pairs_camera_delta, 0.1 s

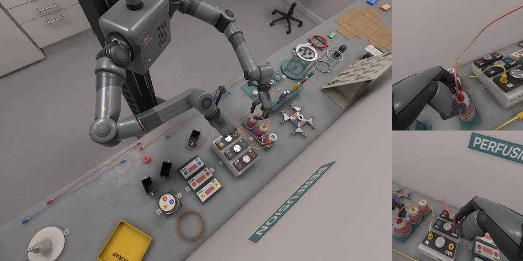R 145 -8 823, 25 17 95, 61 74 -29, 0, tips 17 42 123, 25 62 127, 6 38 117, -14 43 56. L 324 -87 1008, -30 60 74, -61 -72 33, 33, tips 17 -22 123, 26 -71 124, 6 -72 124, -13 -40 66. Base. Camera 1780, 6 -40 -92

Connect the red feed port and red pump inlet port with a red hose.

R: position x=+22 y=+12 z=-3 rotation rx=+0.5 ry=+0.4 rz=-0.2 thumb thumb_x=+7 thumb_y=+41 thumb_z=-25 index index_x=-3 index_y=-42 index_z=-24 middle middle_x=+0 middle_y=-8 middle_z=-6 ring ring_x=+0 ring_y=+0 ring_z=+0 | L: position x=+4 y=-3 z=-3 grip=-1 thumb thumb_x=+0 thumb_y=+0 thumb_z=+0 index index_x=+0 index_y=-1 index_z=+0 middle middle_x=+0 middle_y=+0 middle_z=+0 ring ring_x=+0 ring_y=+0 ring_z=+0 | base forward=+0 left=+0 turn_left=+0.0
